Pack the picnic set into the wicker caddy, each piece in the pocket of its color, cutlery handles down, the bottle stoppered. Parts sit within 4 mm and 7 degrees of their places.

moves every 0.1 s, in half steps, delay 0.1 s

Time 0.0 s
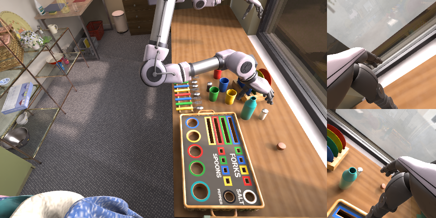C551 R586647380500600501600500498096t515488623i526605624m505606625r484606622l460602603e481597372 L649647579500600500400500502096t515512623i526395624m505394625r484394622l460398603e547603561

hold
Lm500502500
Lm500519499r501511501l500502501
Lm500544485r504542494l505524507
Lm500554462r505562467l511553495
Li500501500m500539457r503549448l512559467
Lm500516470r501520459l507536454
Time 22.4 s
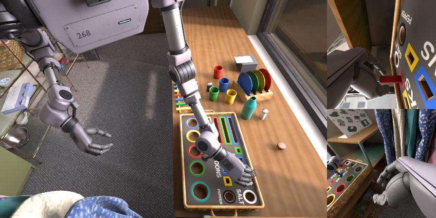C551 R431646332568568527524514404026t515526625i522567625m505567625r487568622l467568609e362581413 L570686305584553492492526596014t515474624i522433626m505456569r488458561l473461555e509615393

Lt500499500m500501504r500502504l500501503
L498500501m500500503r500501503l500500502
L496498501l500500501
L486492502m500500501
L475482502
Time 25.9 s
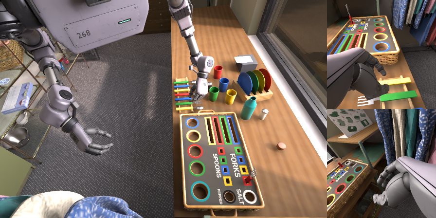C551 R431646332568568527524514404026t515526625i522567625m505567625r487568622l467568609e362581413 L523694429447585497477489597010t515471624i522436626m505456574r489460566l473462560e510585473

L501526508
hold
hold
hold
L500514500500498500500
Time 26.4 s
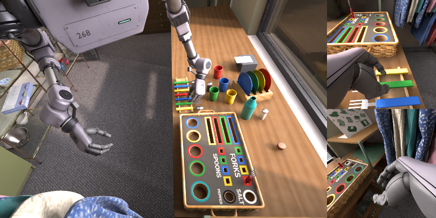C551 R431646332568568527524514404026t515526625i522567625m505567625r487568622l467568609e362581413 L522698431446584495475490596010t515471624i522436626m505456574r489460566l473462560e509588470

L501528502500496500500
L500532500
L500528500
L500522500
L500520500
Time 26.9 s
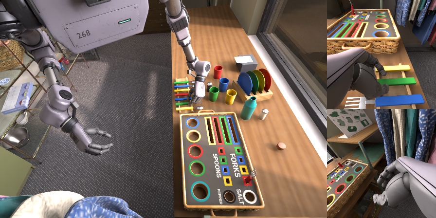C551 R431646332568568527524514404026t515526625i522567625m505567625r487568622l467568609e362581413 L522705431446584494473490596010t515471624i522436626m505456574r489460566l473462560e508595464

L500512500
hold
hold
L500500500
Lt500499500i500502500
Lt500496500i499505500
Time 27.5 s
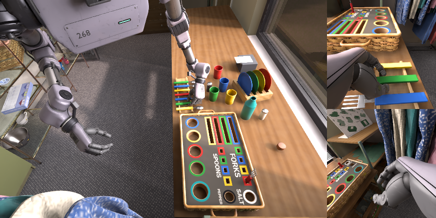C551 R431646332568568527524514404026t515526625i522567625m505567625r487568622l467568609e362581413 L522707431446584494474490596009t515471624i522436626m505456574r489460566l473462560e508596462

hold
Lt500496500i499505500
Lt501497499i500504498
Lt502488496i499513495m500500498r500500498l500500498
Lt502479492i498521490m500500497r500500497
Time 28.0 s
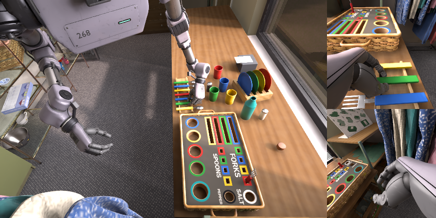C551 R431646332568568527524514404026t515526625i522567625m505567625r487568622l467568609e362581413 L522707431446584494474490596004t515468624i522441625m505456574r489460566l473462559e508596462

Lt503476490i498523489m500500497r500500497l500500497
L500498500t504477491i498523489m500500497r500500497
L500488500t506478492m500500497r500500497l500500498
L500472500m500500497r500500497l500500498
L500452500502500499500m500500497r500500497l500500498
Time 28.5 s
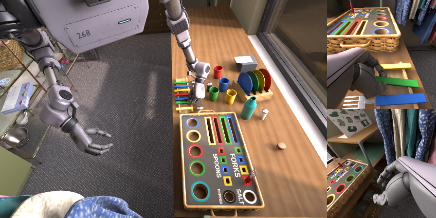C551 R431646332568568527524514404026t515526625i522567625m505567625r487568622l467568609e362581413 L522705431447584494474490596002t512466623i521442625m505456569r489460561l473462556e508595463

L503436495503502497500
L515426474505502488500t507478491m500500497r500499497l500499498
L525424448505500475500
L531432427502498466500t508478491m500500497l500499498
L530438417498496461500i498523489m500499498r500499499l500499498
